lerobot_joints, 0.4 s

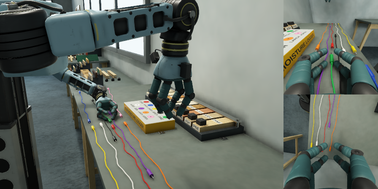R joints 67 73 -61 103 91 -98 3, 442 -362 228, -4 8 -100, 91 42 0, 14, tips 19 -15 131, 19 15 131, -19 15 131, -19 -15 131. L joints -40 38 -1 106 120 -59 -24, 267 158 28, 26 -93 -26, -96 -27 -1, 14, tips 19 15 131, 19 -15 131, -19 -16 131, -19 16 131. Torso joints 742. Base. Camera 323 -903 419, 9 96 -27, 100 -10 -2
{"right_j1.pos": 67.2, "right_j2.pos": 73.4, "right_j3.pos": -60.5, "right_j4.pos": 102.6, "right_j5.pos": 90.6, "right_j6.pos": -98.5, "right_j7.pos": 3.0, "right_grip.pos": 12, "right_thumb_x.pos": 18.6, "right_thumb_y.pos": -15.2, "right_thumb_z.pos": 130.9, "right_index_x.pos": 18.6, "right_index_y.pos": 14.7, "right_index_z.pos": 131.2, "right_middle_x.pos": -18.6, "right_middle_y.pos": 15.0, "right_middle_z.pos": 130.9, "right_ring_x.pos": -18.6, "right_ring_y.pos": -15.0, "right_ring_z.pos": 130.9, "left_j1.pos": -40.0, "left_j2.pos": 37.7, "left_j3.pos": -1.2, "left_j4.pos": 106.0, "left_j5.pos": 119.5, "left_j6.pos": -58.8, "left_j7.pos": -23.7, "left_grip.pos": 12, "left_thumb_x.pos": 18.6, "left_thumb_y.pos": 15.1, "left_thumb_z.pos": 131.2, "left_index_x.pos": 18.6, "left_index_y.pos": -15.0, "left_index_z.pos": 131.0, "left_middle_x.pos": -18.6, "left_middle_y.pos": -15.8, "left_middle_z.pos": 131.1, "left_ring_x.pos": -18.6, "left_ring_y.pos": 15.7, "left_ring_z.pos": 131.1, "t1.pos": 742.2, "forward.pos": 0.0, "left.pos": 0.0, "turn_left.pos": 0.0}

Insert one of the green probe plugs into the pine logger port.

{"right_j1.pos": 67.2, "right_j2.pos": 73.4, "right_j3.pos": -60.5, "right_j4.pos": 102.6, "right_j5.pos": 90.6, "right_j6.pos": -98.5, "right_j7.pos": 3.0, "right_grip.pos": 13, "right_thumb_x.pos": 18.6, "right_thumb_y.pos": -14.9, "right_thumb_z.pos": 131.6, "right_index_x.pos": 18.6, "right_index_y.pos": 15.0, "right_index_z.pos": 131.3, "right_middle_x.pos": -18.6, "right_middle_y.pos": 15.5, "right_middle_z.pos": 131.2, "right_ring_x.pos": -18.6, "right_ring_y.pos": -15.5, "right_ring_z.pos": 131.2, "left_j1.pos": -41.5, "left_j2.pos": 39.5, "left_j3.pos": -0.6, "left_j4.pos": 109.1, "left_j5.pos": 117.9, "left_j6.pos": -56.5, "left_j7.pos": -20.5, "left_grip.pos": 0, "left_thumb_x.pos": 18.6, "left_thumb_y.pos": 0.1, "left_thumb_z.pos": 125.1, "left_index_x.pos": 18.6, "left_index_y.pos": 7.0, "left_index_z.pos": 121.0, "left_middle_x.pos": -18.6, "left_middle_y.pos": 6.2, "left_middle_z.pos": 121.8, "left_ring_x.pos": -18.6, "left_ring_y.pos": -6.6, "left_ring_z.pos": 121.2, "t1.pos": 741.9, "forward.pos": -0.2, "left.pos": 0.1, "turn_left.pos": 0.0}
